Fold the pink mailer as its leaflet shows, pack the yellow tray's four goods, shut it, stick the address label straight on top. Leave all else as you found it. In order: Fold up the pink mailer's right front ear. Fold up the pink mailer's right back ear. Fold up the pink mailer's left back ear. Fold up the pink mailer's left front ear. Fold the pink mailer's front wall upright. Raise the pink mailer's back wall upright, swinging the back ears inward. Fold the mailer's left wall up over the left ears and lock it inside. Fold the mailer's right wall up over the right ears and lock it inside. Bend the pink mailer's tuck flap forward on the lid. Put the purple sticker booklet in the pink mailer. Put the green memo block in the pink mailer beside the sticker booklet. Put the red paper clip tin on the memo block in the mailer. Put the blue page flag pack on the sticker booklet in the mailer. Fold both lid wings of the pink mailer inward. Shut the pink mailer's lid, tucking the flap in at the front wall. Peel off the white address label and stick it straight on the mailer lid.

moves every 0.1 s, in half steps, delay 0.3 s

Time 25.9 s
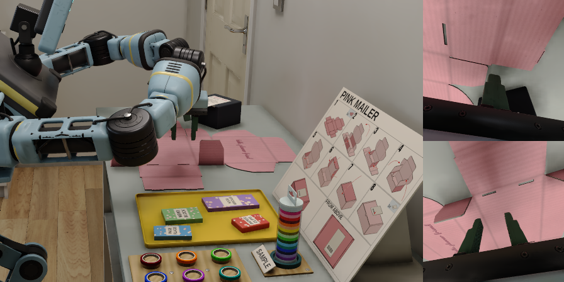C520 R482640634496597525401500486040e460612551 L484648707522597503484500599000e409604748

R500538500 L499516498
R500524500 L500512500
hold
hold
R500524500498500501500 L502506496
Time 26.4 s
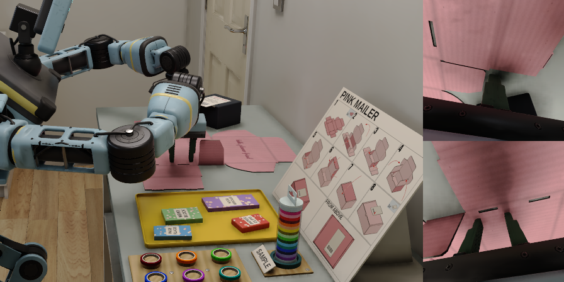C520 R482651634497596526401501484040e460617549 L485652707523597503484500599000e409606749

L503502495
L506500488
L506500485
L503500490
hold
L502494493
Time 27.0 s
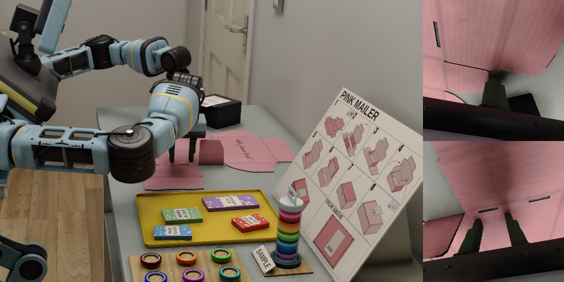C520 R482651634496596526401500484040e460617549 L485652705522597504484500599000e410606748

L502488493
L504482492
L503478490
L505472486
L505468483
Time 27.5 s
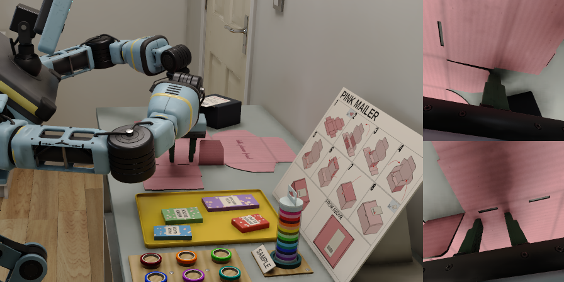C520 R482651634496597526401500484040e460617549 L485650705522597504484499599000e410605747

L507466477
L508466471e511478481
L509468463e514472476
L510472457e517478474
L511478449
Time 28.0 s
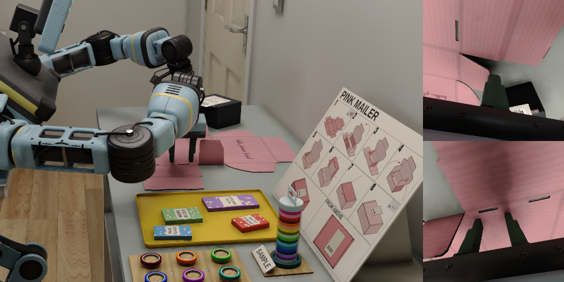C520 R482651634496597526401500484040e460617549 L486641701522597504484499599000e412600744

L513486442
L513498436
L513510436500500500500
L513524439
L512534445
